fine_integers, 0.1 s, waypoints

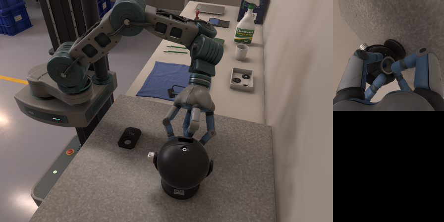R 254 586 94, 73 0 -69, -15 98 -16, 44, tips 0 -33 157, 21 0 124, 0 30 158, -21 0 124. Camera 687 641 594, -72 -19 -66, -28 96 3
25394,58638,9409,-2514,23196,-1113,4410,0,-3280,15691,2115,0,12408,0,3029,15780,-2114,0,12407

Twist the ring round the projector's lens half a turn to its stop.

25440,58575,9441,-2500,23189,-1098,6570,0,-4514,15687,2080,0,12486,0,4078,15620,-2080,0,12486
